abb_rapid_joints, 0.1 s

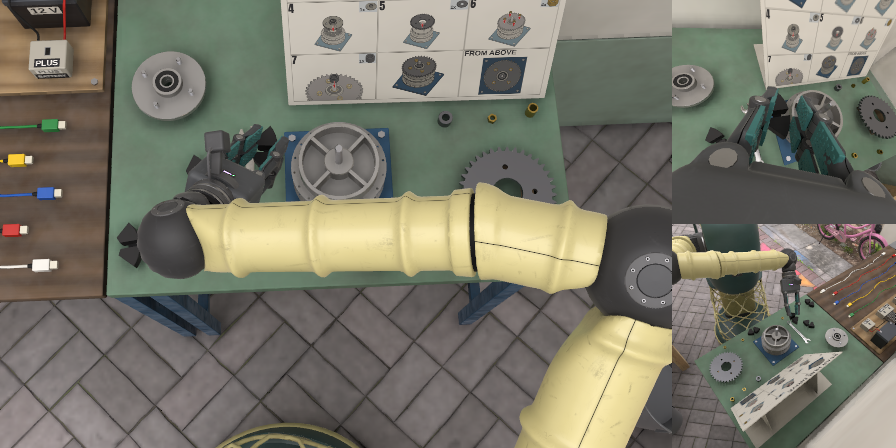R joints 119 7 82 118 69 96 118, 614 183 181, 76 -10 -64, -13 -99 -1, 27. Torso joints 509. Camera 310 -22 1115, 25 8 -97, 31 -95 0
MoveAbsJ [118.7,7.3,81.7,118.2,68.7,95.6,117.9], vmax, fine, tool0;
g_MoveTo 27.4;
Set_torso [509.0];

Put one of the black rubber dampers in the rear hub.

MoveAbsJ [120.1,14.6,81.5,121.9,68.0,93.1,112.8], vmax, fine, tool0;
g_MoveTo 0.2;
